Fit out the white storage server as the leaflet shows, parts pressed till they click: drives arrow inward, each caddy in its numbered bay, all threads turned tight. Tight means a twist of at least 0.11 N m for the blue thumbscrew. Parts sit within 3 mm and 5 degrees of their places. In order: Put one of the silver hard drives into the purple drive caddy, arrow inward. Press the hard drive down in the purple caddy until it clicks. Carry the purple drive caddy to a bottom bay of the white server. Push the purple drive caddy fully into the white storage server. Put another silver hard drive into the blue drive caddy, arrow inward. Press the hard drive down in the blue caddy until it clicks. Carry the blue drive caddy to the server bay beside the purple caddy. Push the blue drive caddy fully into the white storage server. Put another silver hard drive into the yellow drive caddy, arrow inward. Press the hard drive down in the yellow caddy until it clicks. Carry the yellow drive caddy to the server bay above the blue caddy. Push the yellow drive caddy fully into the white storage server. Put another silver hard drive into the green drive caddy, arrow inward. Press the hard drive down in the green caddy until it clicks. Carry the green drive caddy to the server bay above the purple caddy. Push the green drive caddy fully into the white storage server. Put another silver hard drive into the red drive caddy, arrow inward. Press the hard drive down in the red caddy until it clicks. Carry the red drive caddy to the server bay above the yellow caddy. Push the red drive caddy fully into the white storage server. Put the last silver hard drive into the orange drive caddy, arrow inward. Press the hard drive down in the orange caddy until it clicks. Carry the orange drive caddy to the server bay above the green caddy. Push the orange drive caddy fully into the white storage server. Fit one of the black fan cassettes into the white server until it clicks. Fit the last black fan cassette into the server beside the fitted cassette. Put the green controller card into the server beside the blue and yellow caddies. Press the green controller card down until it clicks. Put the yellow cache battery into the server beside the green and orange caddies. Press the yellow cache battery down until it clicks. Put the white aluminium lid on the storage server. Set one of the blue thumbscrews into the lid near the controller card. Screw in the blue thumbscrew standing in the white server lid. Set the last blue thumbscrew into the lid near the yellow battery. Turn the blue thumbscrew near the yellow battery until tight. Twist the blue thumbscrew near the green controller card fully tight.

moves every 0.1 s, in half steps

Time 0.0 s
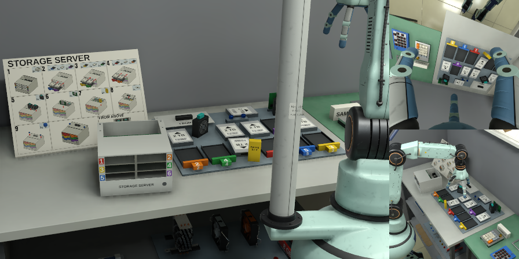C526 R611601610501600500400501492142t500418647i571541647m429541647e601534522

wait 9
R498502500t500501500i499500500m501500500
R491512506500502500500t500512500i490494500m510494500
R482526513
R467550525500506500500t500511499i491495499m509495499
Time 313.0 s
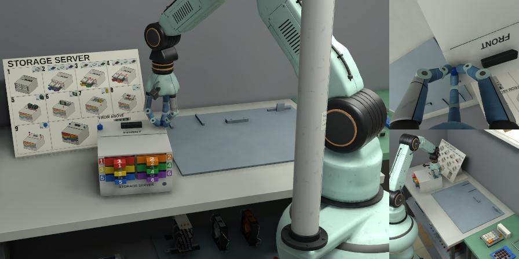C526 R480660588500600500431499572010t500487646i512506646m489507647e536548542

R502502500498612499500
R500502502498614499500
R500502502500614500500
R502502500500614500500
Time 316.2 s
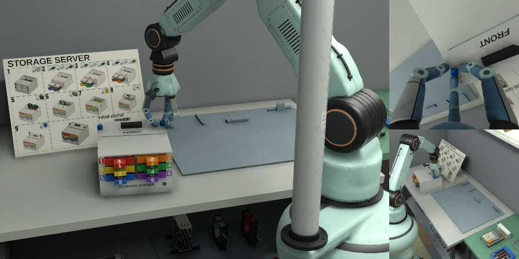C526 R480661588500600500422500563022t500481647i517510646m483510646e536548543

R500500500500382500500
R500500500500382500500
R498500500500384500500
R500500500500384502500
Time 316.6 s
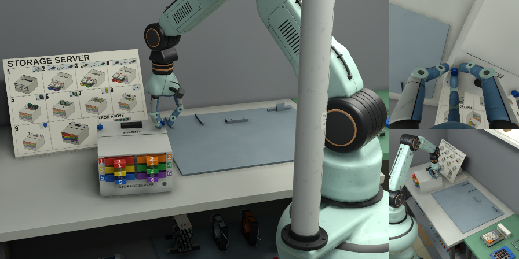C526 R480661588500600500402500480022t500481647i517510646m483510646e536548543

R500500500500380502500
R500500500502382500500
R500500500502384500500
R500500500500384500500
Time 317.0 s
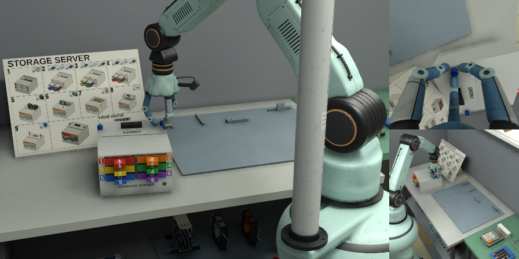C526 R480661588500600500454500411022t500481647i517510646m483510646e536548543

R500500500500382502500
R500500500500382502500
R500500500500384500500
R500500500500390500500
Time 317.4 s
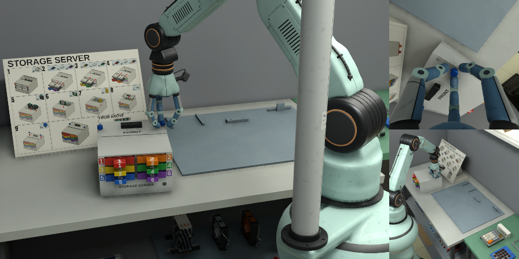C526 R480661588500600500540500408022t500481647i517510646m483510646e536548543

R500500500500430500500
R500500500500476500500
hold
hold
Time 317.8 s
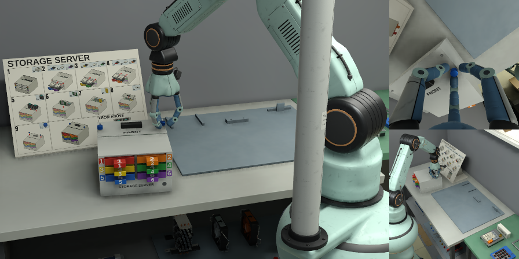C526 R480661588500600500558500418022t500481647i517510646m483510646e536548543

R500500500500496500500t500506499i496498500m504498500
R500500500500492500500
R500500500500504500500t500506499m504498500
R500500500500526500500t500505500i496498500m504497500
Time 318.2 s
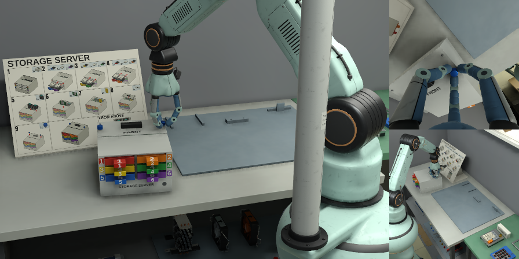C526 R480661588500600500558500419014t500486646i513508646m486508647e536548543

R502500500500562500500t500499500i496498500m502499500
R502500500500596500500t500501500i499500500
R500502500500614500500t500506497i493496496m507495496
R500500500500618500500t500513494i488493492m513491492
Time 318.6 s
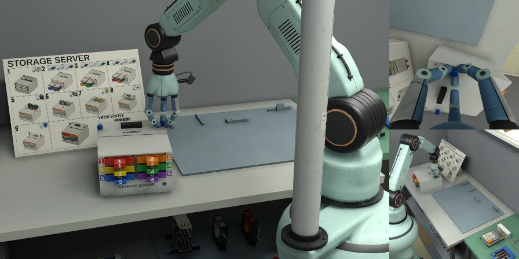C526 R480661588500600500488500401012t500487647i512507646m488508647e536548543

R500500500500616498500t500515492i484491489m517488488
R500500500500616498500m516488489
R500500500500616500500
R500498500500616500500i485492491
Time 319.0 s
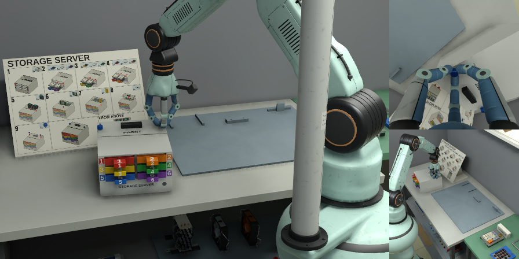C526 R480661588500600500416500445010t500488646i511506646m489508646e536548543

R500498502500616500500
R500498502500616500500
R500498502498616500500
R500498502498616500500
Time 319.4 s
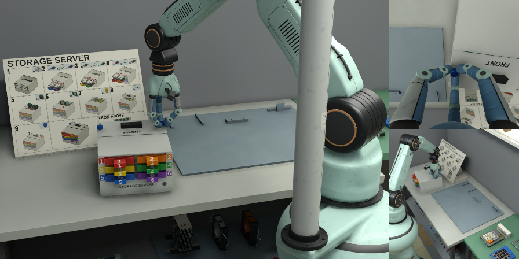C526 R480661588500600500404500529010t500488646i512506646m489508646e536548543

R500498502500614498500i484492491m514487490
R500498502500618498500
R500498502500616500500
R500498502500618500500
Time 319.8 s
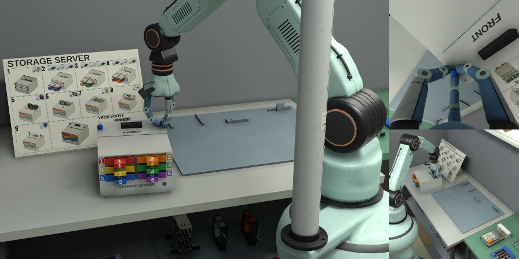C526 R480661588500600500461500592010t500487646i512506646m489508646e536548543

R500498502500618500500
R502498501500616500500
R502498501500618500500
R502498501500616498500
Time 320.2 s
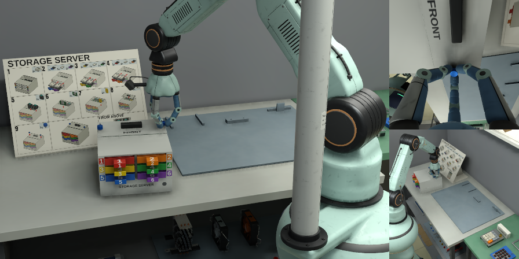C526 R480661588500600500546500589010t500487646i511506646m489507646e536548543

R502498501500614498500
R502498501500616500500
R502498500500618500500
R502498500500616500500i485494491m514487490
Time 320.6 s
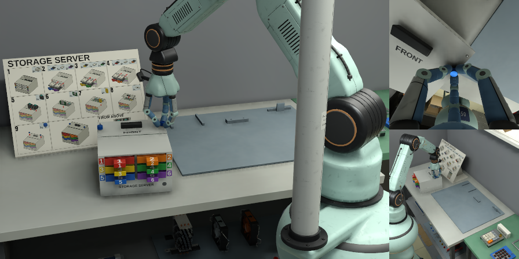C526 R480661588500600500598500521010t500487646i511506646m488507646e536548543

R502498500500616498500
R502498500500606498500
R500498500500568500500
hold
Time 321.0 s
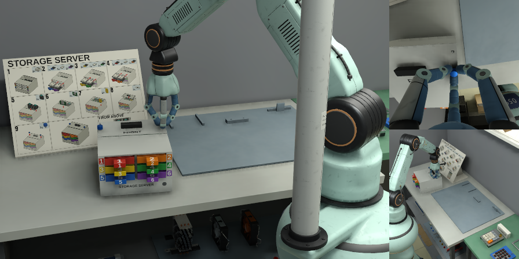C526 R480661589500600500592500460010t500487646i511506646m488507646e536548543

R500498500500504500500
hold
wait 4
R501496498
hold
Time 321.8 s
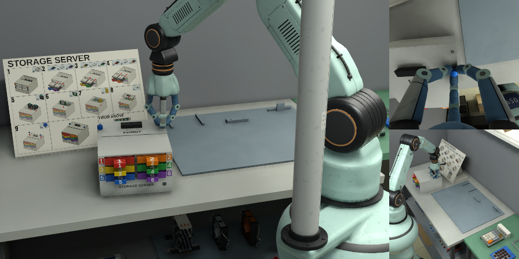C526 R480661588500600500592500460010t500487646i511506646m488506646e536548543

hold
R500496498500506500500t500511495i489494494m511490493
R500496498500502500500t500504498i496498498m504497498
R502496500500458500500t500499500i501501500m499500500
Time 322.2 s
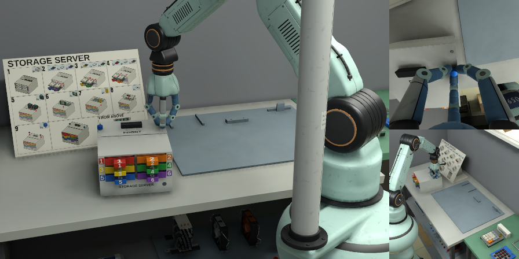C526 R480661588500600500591500458010t500487647i511506646m488507646e536548543

R500498500500410500500t500497500i502502500m497501500
R500498498500386500500t500497500i503502500m497502500
R501500498500384500500
R502500500500382502500m499501500
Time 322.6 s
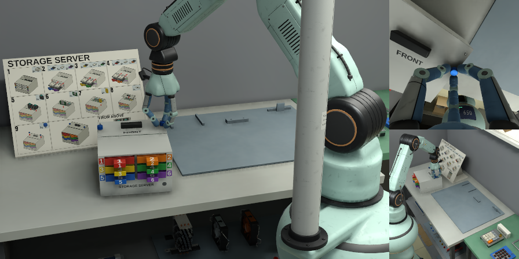C526 R480660588500600500594500534018t500483647i514509646m484508647e536548542

R500500500500382502500t500498500i502500500
R500500500500384500500i502501500m500501500
R500500500500384500500
R500500500500380500500
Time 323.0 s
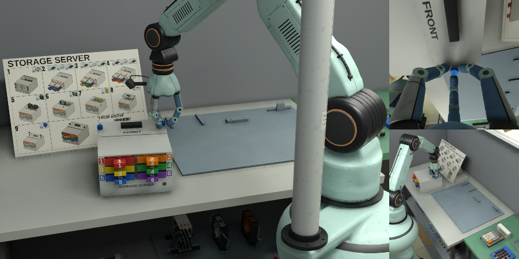C526 R480660588500600500533500594021t500481647i516509646m484509647e536548542

R500500500500384502500
R500500500500382502500
R500500502500384500500
R500500500500382500500
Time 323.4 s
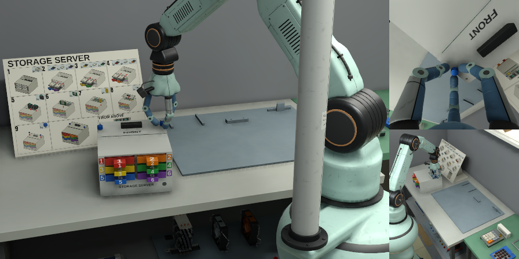C526 R480660588500600500457500590021t500481647i516510646m484509647e536548542

R500500500500382500500
R500500500500380500500
R500500500500384500500
R500500500500382502500
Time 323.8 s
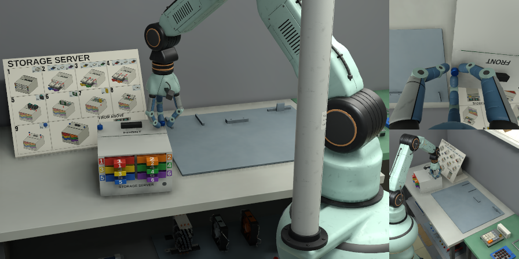C526 R480660588500600500401500512021t500481647i516510646m484509647e536548543

R500500500500384502500
R500500500500382500500
R498500500500380500500
R498500500500382502500
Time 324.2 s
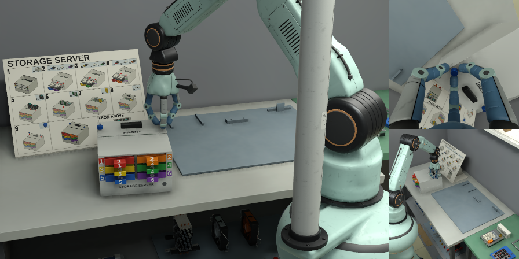C526 R480660588500600500428500431021t500481647i516510646m484509647e536548543

R500500500500384502500
R502500500502384500500
R500500500502382500500
R500500500500384502500
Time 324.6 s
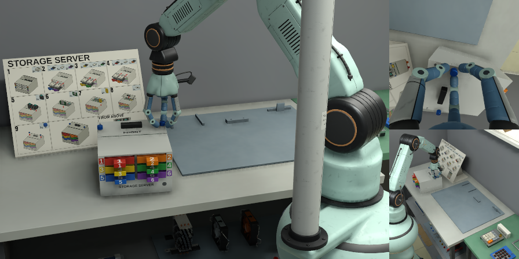C526 R480660588500600500496500400021t500481647i516510646m484509647e536548543

R500500500500388502500
R500500500500430500500
R500500500500476500500
hold
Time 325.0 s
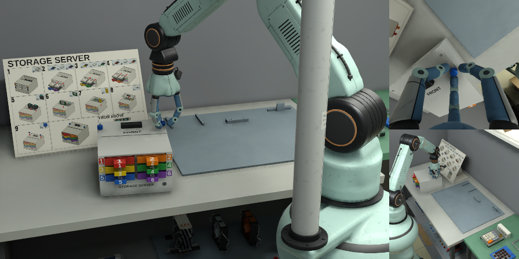C526 R480661588500600500557500418021t500481647i516510646m484509647e536548543

hold
hold
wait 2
R500502500
hold
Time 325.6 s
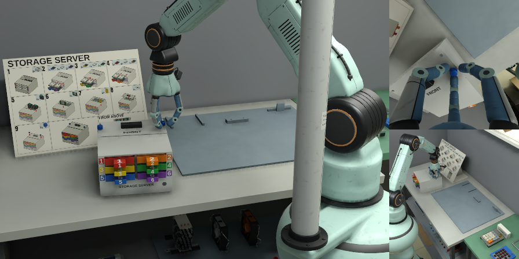C526 R480661588500600500557500418021t500481647i516510646m484509647e536548543

hold
hold
R500500500500494500500t500506500i497498501m505497500
R500500500500490500500
R500500500500504500500t500506500i496498500
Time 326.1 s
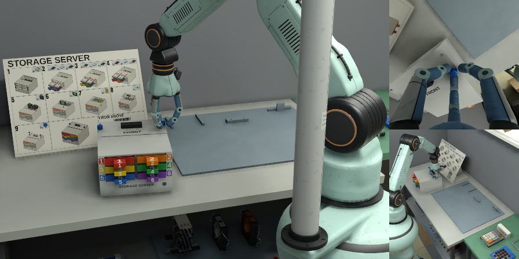C526 R480661588500600500560500420016t500485647i514509647m487508647e536548543

R500500500500526500500t500501500i495497500m501499500
R500500500500564500500t500500499i495497499
R500500500500596498500t500503499i499499500m502498499
R500500500500612498500t500509496i493497495m509494495
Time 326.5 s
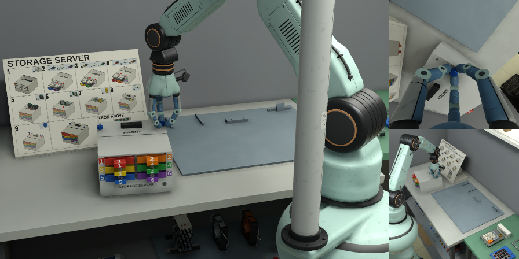C526 R480661588500600500520500402013t500485647i512506647m487508648e536548543

R500502500500616500500t500514494i487494492m516490491
R500500500500618500500t500516492i482491488m519487487
R500500500500614498500i482492489
R500500500500616498500t500514493
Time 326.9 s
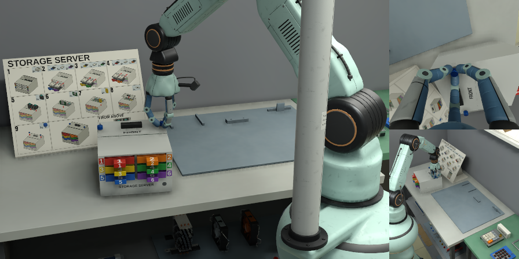C526 R480661588500600500438500422010t500488647i511506646m489508647e536548543

R500500500500616500500m517486489
R500500500500616500500
R500500500500616500500
R500500502500614500500
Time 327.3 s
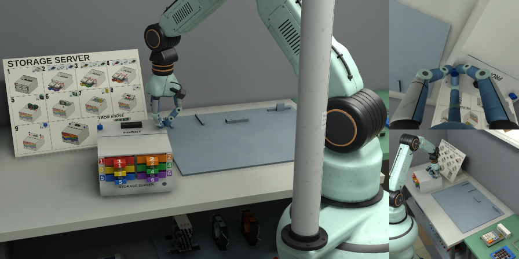C526 R480661588500600500400500497010t500488647i511506646m489508647e536548542

R500500502498618500500
R500500502498614500500i481493489
R500500502500614498500
R500500502500616498500
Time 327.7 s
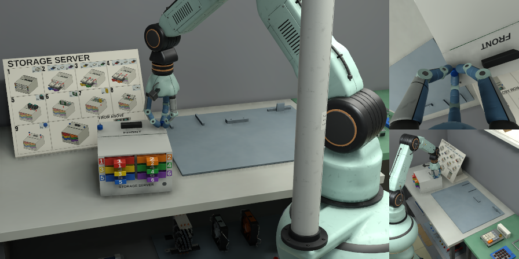C526 R480661588500600500433500574010t500488647i512506646m489508647e536548543

R500500502500618500500
R502500501500616500500i481494489m516485488
R502500501500614500500
R502500501500614500500
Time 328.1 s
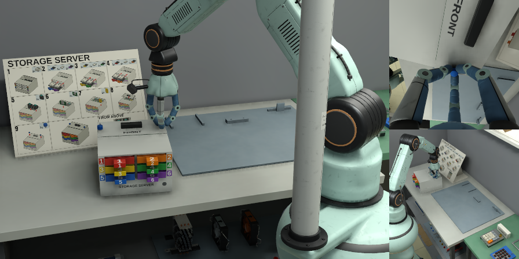C526 R480661588500600500515500599010t500488647i511506646m489508647e536548543

R502500501500616500500
R502500501500614500500
R502500501500618500500i481495489
R502500500500616498500
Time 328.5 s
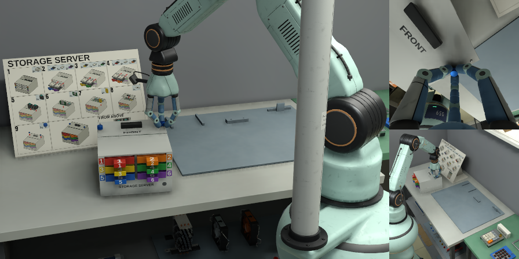C526 R480661588500600500585500553010t500487647i511506646m489508647e536548543

R502500500500618498500
R504500499500614500500
R504500499500608500500
R502500500500568500500
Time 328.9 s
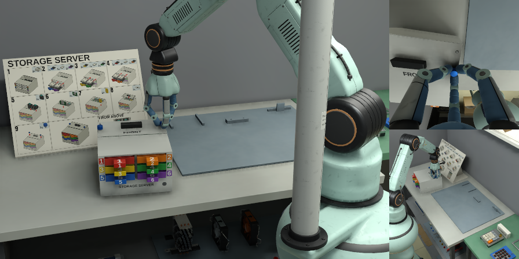C526 R480661588500600500596500471010t500487647i511506646m488507647e536548543

R502500500500524500500
hold
R502500500500500498500
hold
